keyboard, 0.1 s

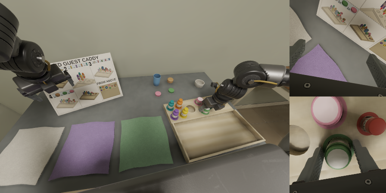R 371 506 343, -3 98 17, 98 -1 22, 52. L -365 290 288, -35 87 33, 69 0 72, 110. Base. Head -11 49. Camera 554, 0 75 66, 100 0 0

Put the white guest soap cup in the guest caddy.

R> r6
